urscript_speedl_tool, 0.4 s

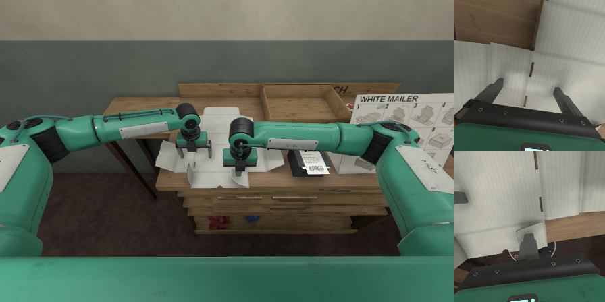R 44 553 350, 1 100 0, 100 -1 1, 0. L -131 575 450, 0 100 0, 100 0 1, 109. Base. Head 0 50. Camera 590, 0 77 64, 100 0 0

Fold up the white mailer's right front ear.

speedl(in_tool([0.000, 0.012, -0.004, 0.00, 0.00, 0.00]), a=5) # right
rq_move(255) # right
speedl(in_tool([0.000, 0.000, 0.000, 0.00, 0.00, 0.00]), a=5) # left
rq_move(1) # left
set_base([0.000, 0.000, 0.000])
set_head([0.00, 0.00])
